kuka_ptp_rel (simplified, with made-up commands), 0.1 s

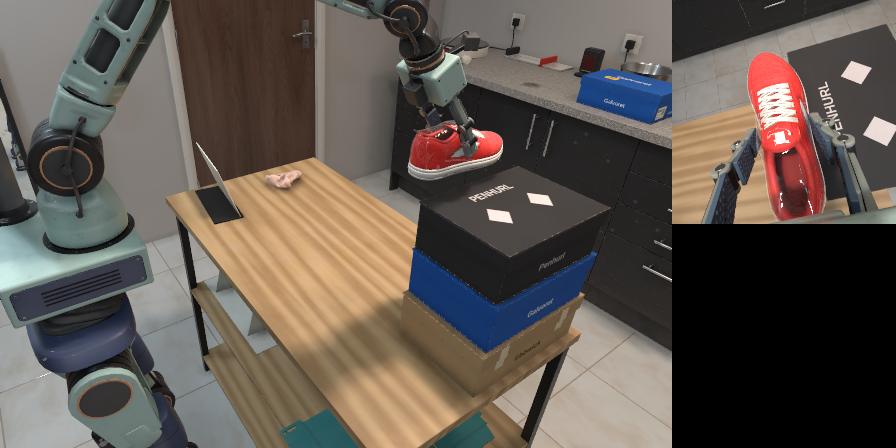R joints 10 30 -27 81 38 50 -51, 649 -258 411, 52 0 -86, 0 -100 0, 68. Torso joints 451. Base. Camera -19 -844 762, 48 70 -53, 83 -56 2

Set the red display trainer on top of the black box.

PTP_REL {A1 2.70, A2 2.14, A3 0.44, A4 -3.49, A5 0.73, A6 1.92, A7 -1.06}
GRIP(58.4)
